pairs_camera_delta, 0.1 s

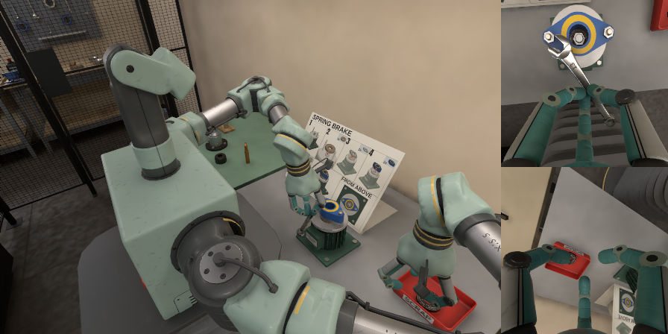R 332 245 573, 10 82 57, -48 -46 75, 44, tips 0 -30 132, 26 15 133, -26 15 133. L 165 123 796, 27 78 56, 80 14 -58, 1, tips 0 13 146, 4 -4 145, -6 -3 146. Base. Camera 758, -10 -82 -57

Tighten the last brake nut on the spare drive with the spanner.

R: position x=+0 y=+0 z=+0 thumb thumb_x=+0 thumb_y=+0 thumb_z=+0 index index_x=+0 index_y=+0 index_z=+0 middle middle_x=+0 middle_y=+0 middle_z=+0 | L: position x=+1 y=+8 z=+6 rotation rx=+0.1 ry=+0.1 rz=+0.0 grip=+24 thumb thumb_x=+0 thumb_y=-24 thumb_z=-15 index index_x=-25 index_y=+16 index_z=-23 middle middle_x=+28 middle_y=+15 middle_z=-25 | base forward=+0 left=+0 turn_left=+0.0
